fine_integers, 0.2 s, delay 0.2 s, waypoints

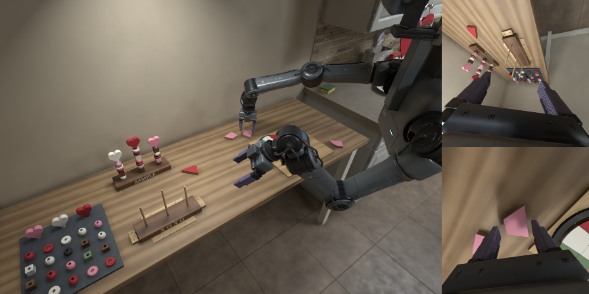R 661 -261 46, 0 1 -100, -100 -8 0, 62. L 578 332 298, 70 11 -71, -27 95 -12, 94. Base. Camera 455 923 903, 23 -74 -64, -96 -29 -1
66148,-26123,4559,-23054,21244,68,6224,57844,33235,29809,-3838,23295,-69,9400,0,0,0

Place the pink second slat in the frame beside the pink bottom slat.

66049,-26167,3026,-23063,21247,60,3824,57837,33234,29810,-3823,23431,-85,9400,30,33,2
